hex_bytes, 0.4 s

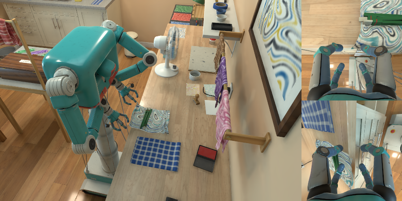R -181 1065 894, 61 78 -12, -39 43 81, 57, tips 0 -35 123, 36 0 124, 0 35 123, -36 0 123. L -131 1067 1134, 61 78 -12, 39 -44 -81, 58, tips 0 36 123, 35 0 123, 0 -36 124, -35 0 123. Base. Camera 2011, 0 69 73, 100 1 0

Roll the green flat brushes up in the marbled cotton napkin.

6E487C8D281C7E08068B88008008007F28008008007F280080C80080081B8B08CA7CE8327FD8BA80080080080080080080080E800800800800800800800
